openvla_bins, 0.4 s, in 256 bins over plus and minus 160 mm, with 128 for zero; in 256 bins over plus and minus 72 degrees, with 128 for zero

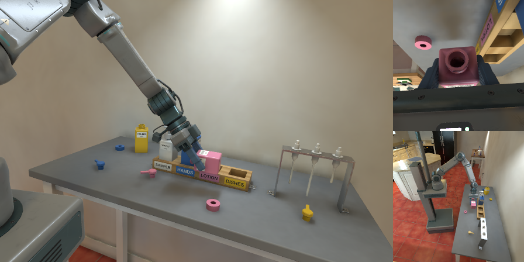R 19 97 708, 55 83 6, 23 -23 94, 53. Base. Camera 367, 8 -96 -26

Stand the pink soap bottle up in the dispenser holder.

127 111 126 139 144 168 103 128 128 128
